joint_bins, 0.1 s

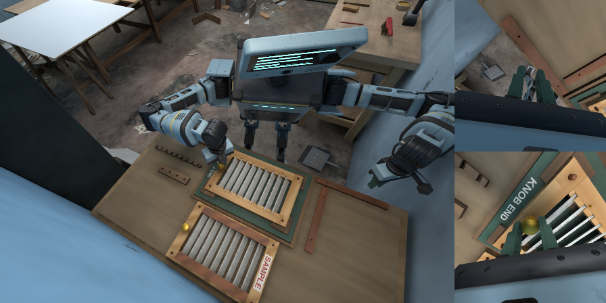R joints 127 47 -78 120 -79 102 -142, 430 -192 950, 0 0 -100, -60 80 0, 29. L joints 151 70 -103 110 -76 100 61, 453 379 980, 0 0 -100, 35 -94 0, 20. Torso joints 331. Base. Camera 832 -50 1675, -54 -14 -83, -17 98 -6

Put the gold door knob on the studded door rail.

127 128 128 128 127 127 128 0 128 128 128 128 128 128 128 46 128 128 128 128
